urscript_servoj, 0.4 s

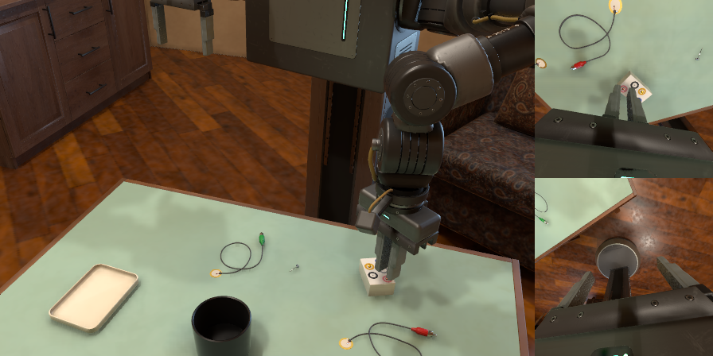R joints 129 27 -90 135 -76 37 -157, 353 -158 1070, 0 0 -100, 0 -100 0, 110. L joints 110 46 -125 110 -67 6 131, 486 355 853, 0 0 -100, -34 -94 0, 13. Torso joints 661. Base. Camera 1051 525 1371, -69 -48 -54, -57 82 0
servoj([2.2512, 0.4766, -1.5749, 2.3591, -1.3237, 0.6387, -2.7473]) # right
rq_move(0) # right
servoj([1.9236, 0.8071, -2.1822, 1.9209, -1.1624, 0.1102, 2.2829]) # left
rq_move(225) # left
set_torso([0.661])
set_base([0.000, 0.000, 0.0000])

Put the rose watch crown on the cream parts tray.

servoj([2.2523, 0.4754, -1.5744, 2.3578, -1.3241, 0.6399, -2.7472]) # right
servoj([1.8896, 0.8172, -2.1855, 1.9245, -1.1432, 0.0760, 2.2774]) # left
